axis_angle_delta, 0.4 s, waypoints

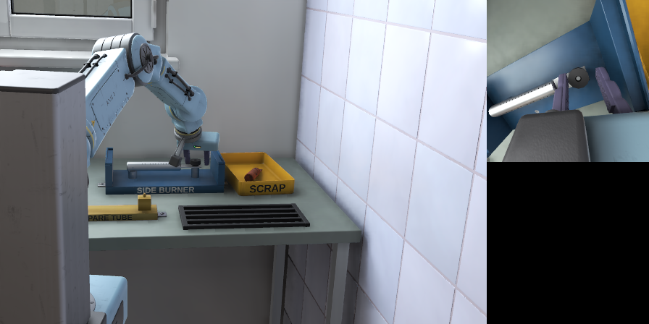R 822 -137 70, 50 -1 -86, -2 -100 0, 39. Base. Camera -752 -307 527, 96 2 -28, 3 -100 5

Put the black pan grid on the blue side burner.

position: -1.5 -0.7 3.0; rotation: -0.18 0.38 0.91 6.6; gripper: 4.8
base: 0.0 0.0 0.0
